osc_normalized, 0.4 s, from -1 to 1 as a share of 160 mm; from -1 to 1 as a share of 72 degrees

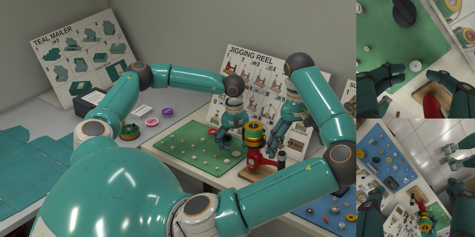R 482 -156 254, 1 0 -100, -90 43 0, 126, tips 0 -75 146, 12 74 147, -12 74 147. L 585 189 33, 0 -1 -100, 79 -61 0, 38, tips 0 28 129, 12 -27 131, -12 -27 131. Base. Camera -536 -1011 1153, 51 69 -52, 77 -63 -8

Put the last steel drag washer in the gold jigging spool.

[0.000, 0.000, 0.000, 0.000, 0.000, 0.000, -1.00, 0.000, 0.000, 0.000, 0.000, 0.000, 0.000, 0.000, 0.000, 0.000, -0.001, -0.001, -0.149, 0.000, 0.000, -0.007, 0.40, 0.000, 0.000, 0.000, 0.000, 0.000, 0.000, 0.000, 0.000, 0.000, 0.000, 0.000, 0.000]
